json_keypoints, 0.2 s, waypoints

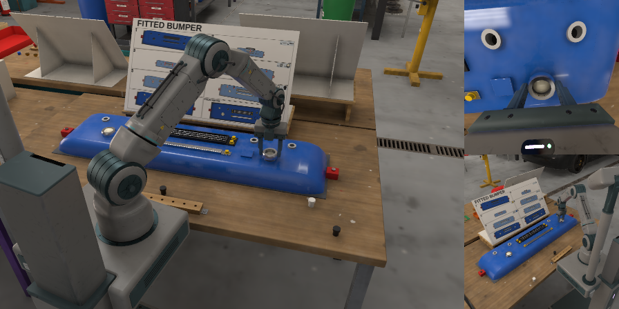R 608 -218 93, 0 -4 -100, 17 -98 4, 57. Base. Camera -504 -559 890, 75 33 -57, 41 -91 0
{"arm": {"points": [607.7, -213.5, 212.8, 601.6, -180.1, 91.5, 614.6, -255.6, 94.3]}, "base": [0.0, 0.0, 0.000]}

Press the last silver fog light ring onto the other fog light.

{"arm": {"points": [608.2, -214.5, 207.7, 603.0, -185.0, 86.8, 614.3, -250.7, 88.7]}, "base": [-0.1, 0.0, -0.001]}
